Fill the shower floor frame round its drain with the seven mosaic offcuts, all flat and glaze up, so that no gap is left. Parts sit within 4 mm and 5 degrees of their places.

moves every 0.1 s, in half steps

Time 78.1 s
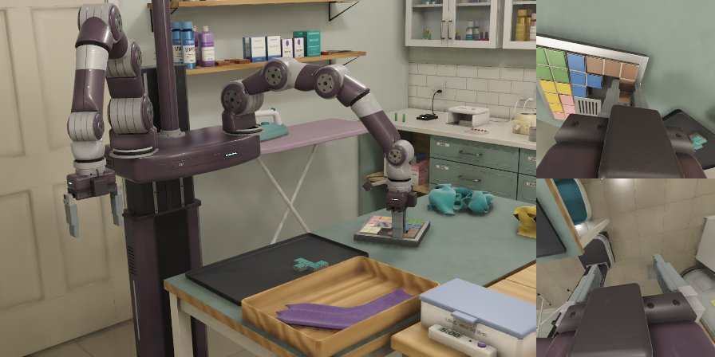C515 R399623603500600500423500437094e401511647 L583664688500600500459500409024e541557714

L500494503497496500500
L500498503
L498502501
L498502501
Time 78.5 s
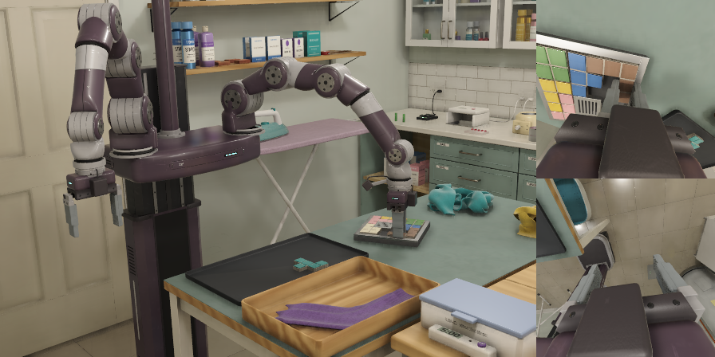C515 R399623603500600500423500437094e401511647 L584664688500600499461499408024e542557714

L498502501
L498502501500500500500
hold
L498502504
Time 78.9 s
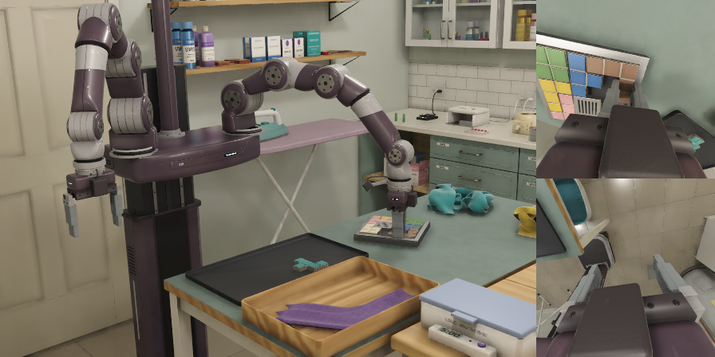C515 R399623603500600500423500437094e401511647 L584664688500600500461500408024e542557714

hold
L496502505
L498502507
L497502510
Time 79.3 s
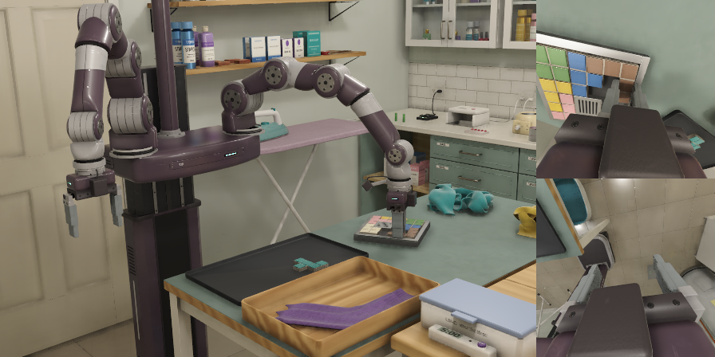C515 R399623603500600500423500437094e401511647 L583664689500600499461500408024e542557715

L499502508
L500502507
hold
L499502508
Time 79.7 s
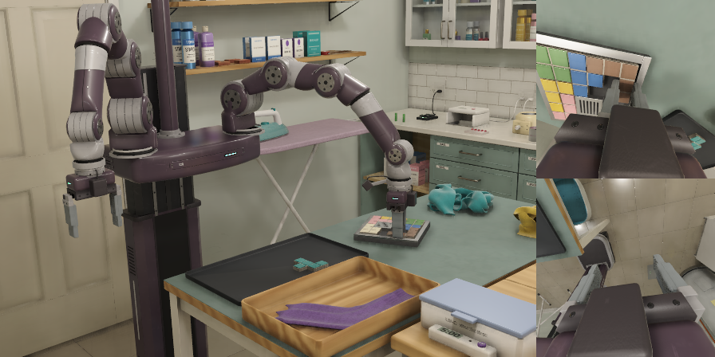C515 R399623603500600500423500437094e401511647 L584664689500600499460499408024e542557715

L502502509
L504502509
L505500506
L504498505500502500500
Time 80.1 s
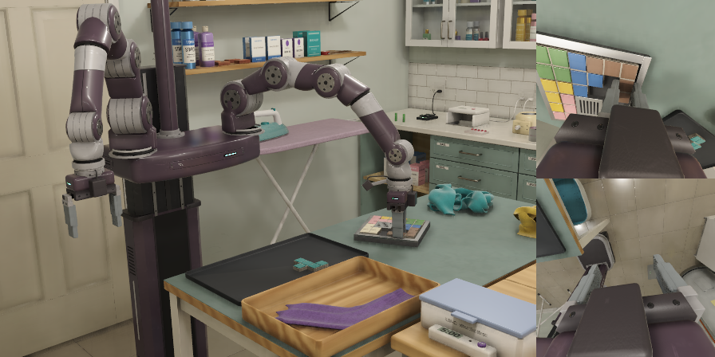C515 R399623603500600500423500437094e401511647 L584664689500600499460499408024e542557715

L501494502
L500496500502502499500
L498500501502502499500
L498502501
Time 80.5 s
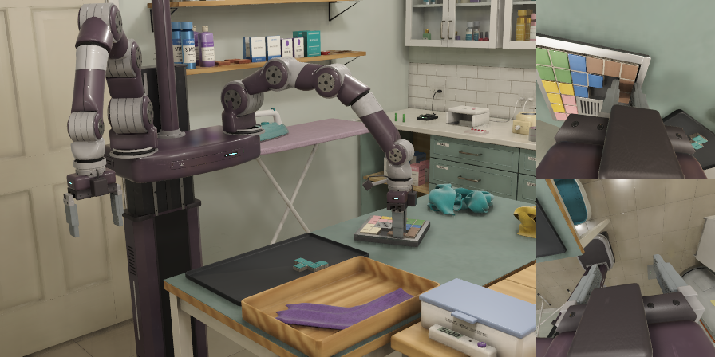C515 R399623603500600500423500437094e401511647 L584664689500600500459500409024e542557715

L498502501
hold
L498502501
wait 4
L501500502
hold
L503502500
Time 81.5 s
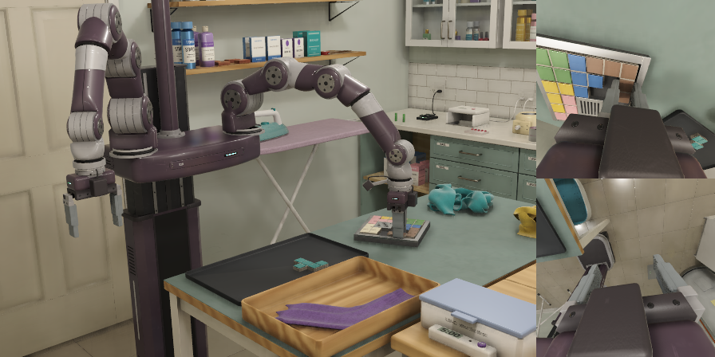C515 R399623603500600500423500437094e401511647 L584664689500600500459500409024e542557715

L504500499
L504500499
L504500499
L506502498
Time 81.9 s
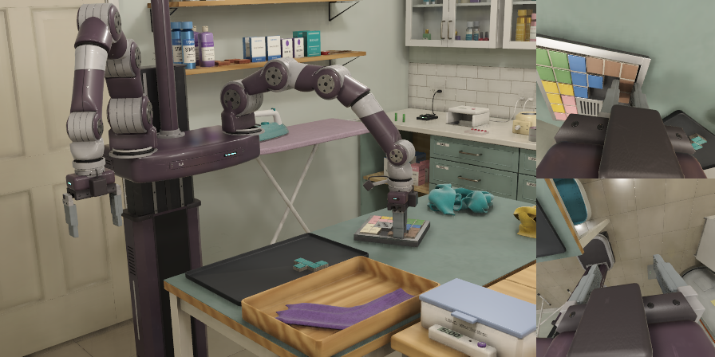C515 R399623603500600500423500437094e401511647 L584664689500600500459500409024e542558715

L508500497
L508498497499500498500
L505496496499496498500
L502494499
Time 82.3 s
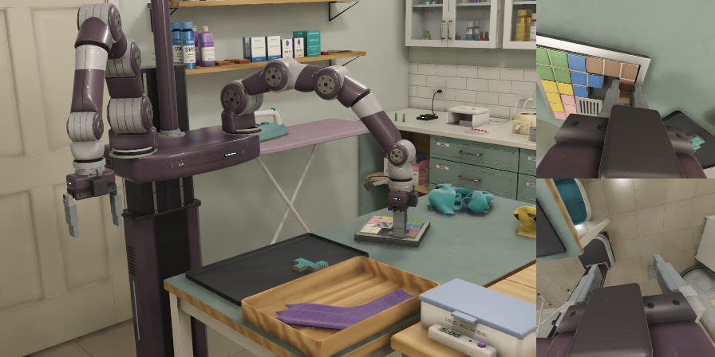C515 R399623603500600500423500437094e401511646 L584664689499600501461500408024e542558714

L498494501499496498500
L500496503
L500500503
hold
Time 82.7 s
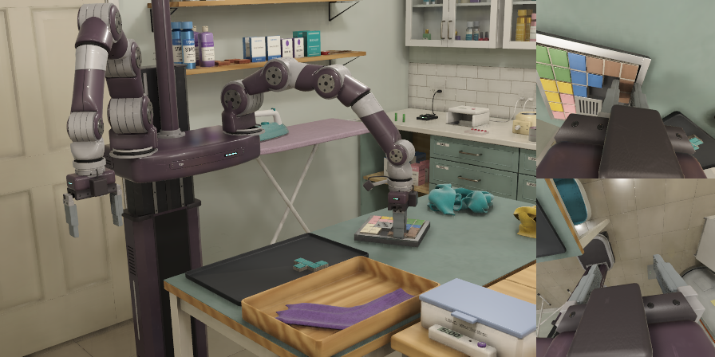C515 R399623603500600500423500437094e401511647 L584664689500600500462500407024e542558715

L500502503
hold
L498504501
L498502501
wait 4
L497502500
L499502498
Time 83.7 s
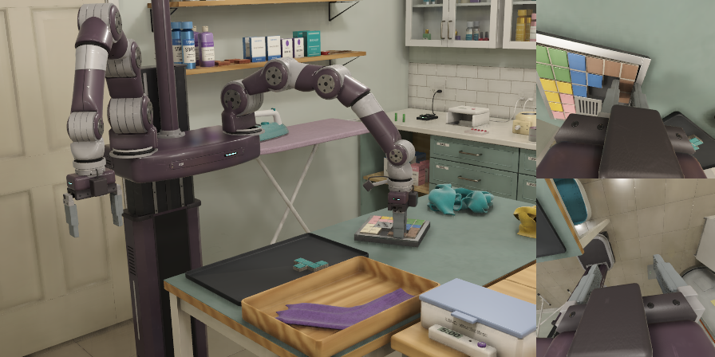C515 R399623603500600500423500437094e401511647 L584664689500600500462500407024e542558714

L498502497
L498500497
L498500497
L498502497
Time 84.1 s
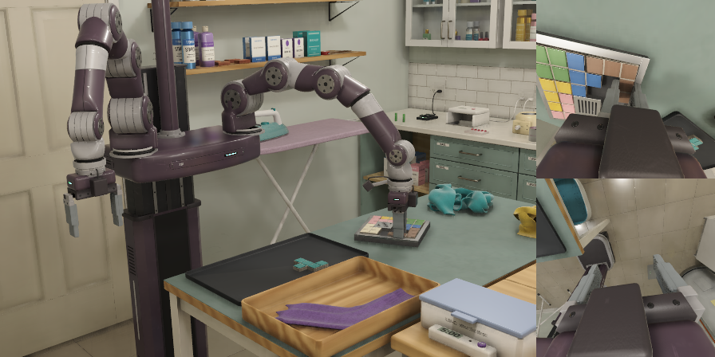C515 R399623603500600500423500437094e401511647 L584664688500600501462500407024e542558714

hold
hold
L500498500500500500524
hold
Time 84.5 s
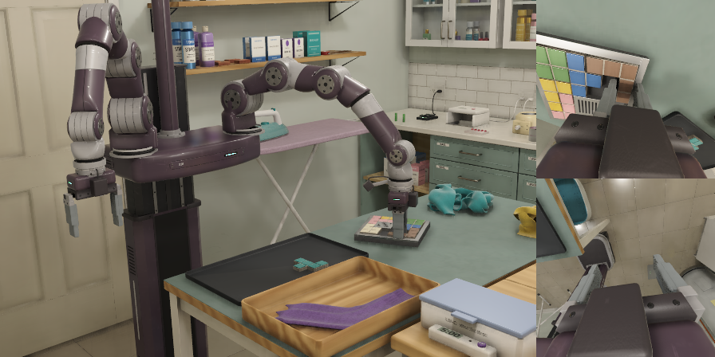C515 R399623603500600500423500437094e401511646 L584664688500600501462501408047e542558714

hold
hold
hold
L497490502
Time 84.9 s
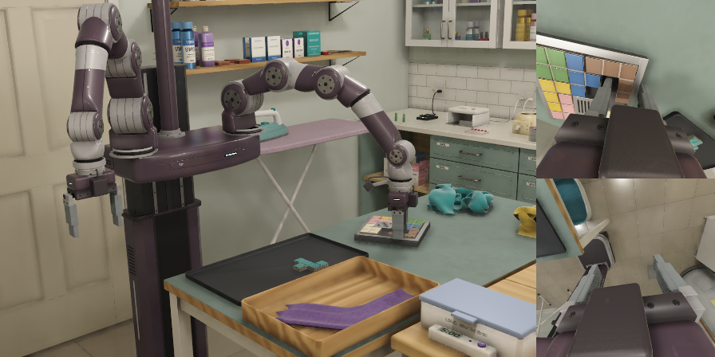C515 R399623603500600500423500437094e401511647 L584664688500600501462501408048e542558714

L496480498497500500500
L487470492497496500500
L474462489500488500500
L456470478500480500500
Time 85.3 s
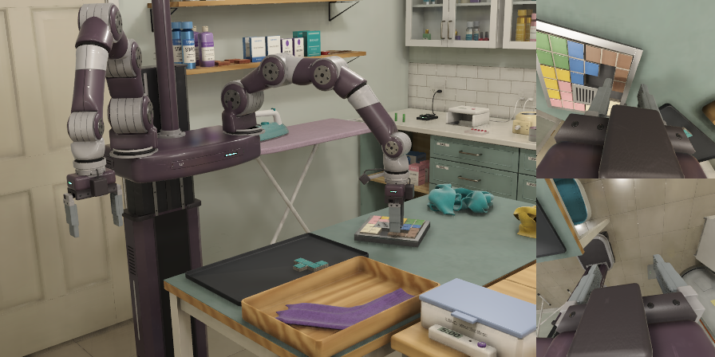C515 R399623603500600500423500437094e401511647 L580657686501600500468500405048e539552714

L435486463498472501500
L420496452498462501500
L404498444498456501500
L396498440498454501500
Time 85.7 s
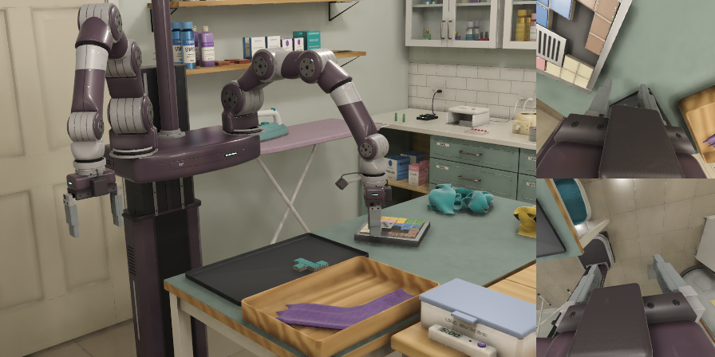C515 R399623603500600500423500437094e401511647 L561656675501600499497499400048e530545706

L396498440500452503500
L397498442500452503500
L396498440498452501500
L396500440497452502500
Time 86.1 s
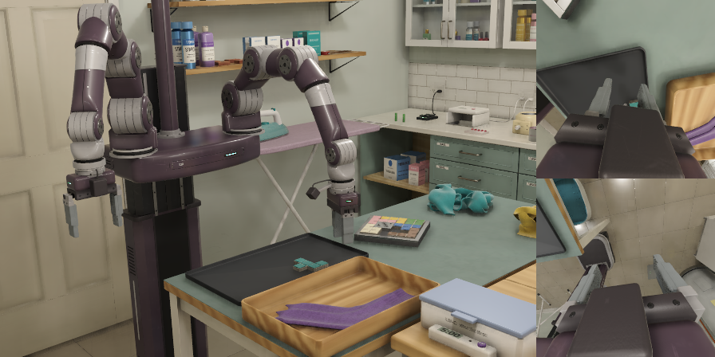C515 R399623603500600500423500437094e401511647 L539656661501600500533499406048e517543697

L394500441497452502500
L408506449498460501500
L425514459498466501500
L447518469498476504500
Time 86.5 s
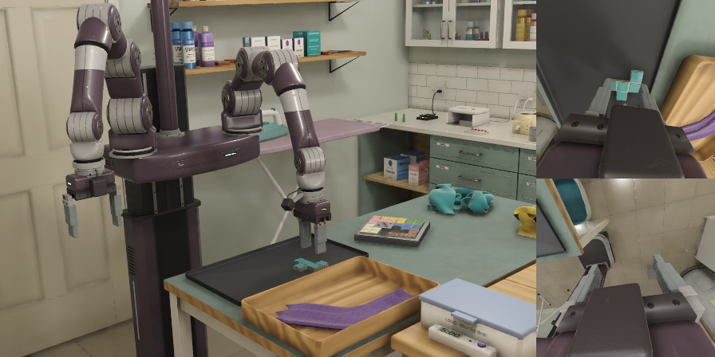C515 R399623603500600500423500437094e401511647 L520659651501600500559499419048e505544689

L467516479498484504500
L484512492498492501500
L494504499
hold
hold
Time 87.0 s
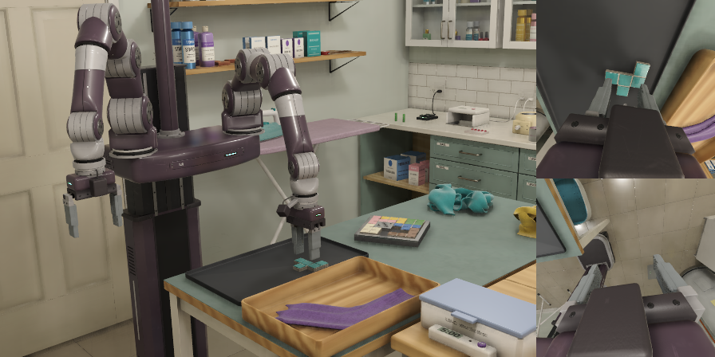C515 R399623603500600500423500437094e401511647 L517661649500600499563499423048e502546687

hold
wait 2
L502498503
hold
hold
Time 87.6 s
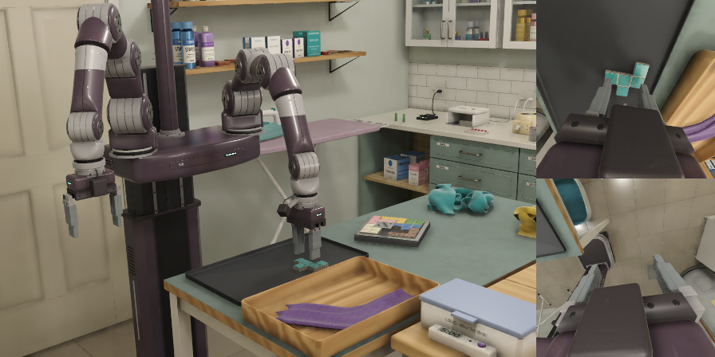C515 R399623603500600500423500437094e401511647 L517661649500600499563499423048e503546687

L501502504500500500540
L500506507
L500510507501500502500
L501514504
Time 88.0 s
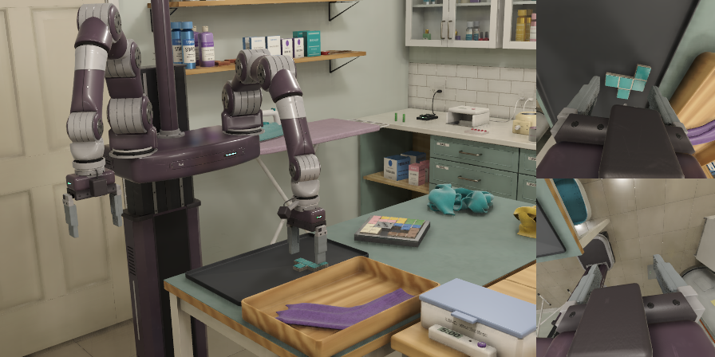C515 R399623603500600500423500437094e401511647 L517663650500600500563500423088e503548687

L500516503
L500518503
L501516504
L500508503
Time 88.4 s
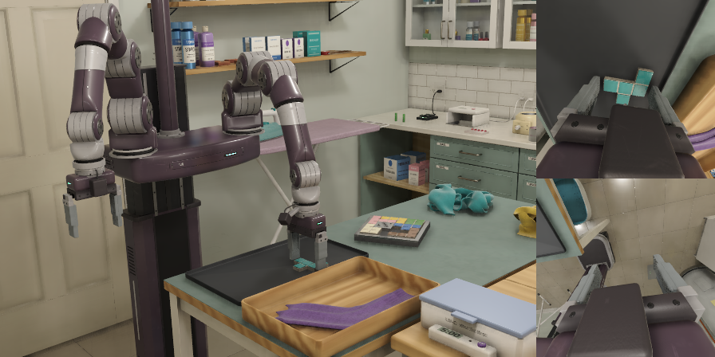C515 R399623603500600500423500437094e401511647 L517666650500600500563500423088e504551686

L500502503
hold
hold
L501498502500500500460
L501498502500500500460
